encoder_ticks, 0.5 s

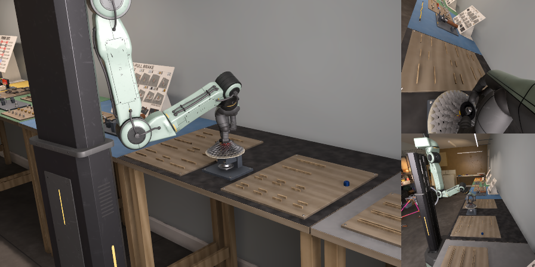R joints 30 -2 116 36 -99 -63, 464 -78 113, 1 -1 -100, 73 69 0, 20, tips 22 28 129, 23 84 131, 8 52 89, -13 48 80. Torso joints 791. Base. Camera -893 -1220 691, 70 65 -29, 66 -75 -8
2386,2027,3364,2452,924,1332,20,22,28,129,23,84,131,8,52,89,-13,48,80,791,0,0,2048

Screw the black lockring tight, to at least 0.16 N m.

2381,2120,3256,2509,760,1104,21,22,28,129,23,84,131,8,52,89,-13,48,79,791,0,0,2048
